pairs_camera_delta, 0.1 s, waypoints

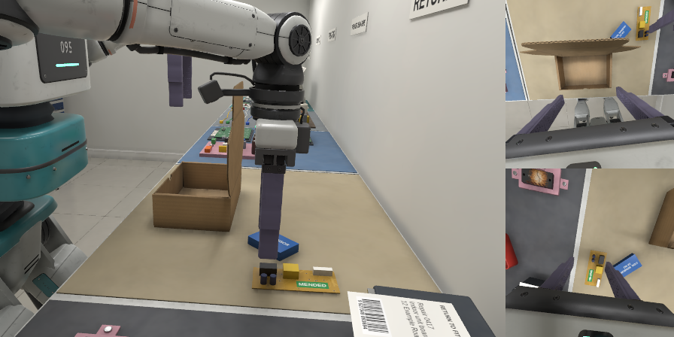R 21 92 523, -5 96 28, 2 -28 96, 76. L -144 -146 749, -4 96 29, 4 29 -96, 128. Base. Camera 332, 4 -96 -29

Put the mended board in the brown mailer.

R: position x=+33 y=+19 z=+22 rotation rx=+1.4 ry=-3.1 rz=-1.2 | L: rotation rx=-0.1 ry=+0.0 rz=+0.1 | base forward=+0 left=+0 turn_left=+0.0
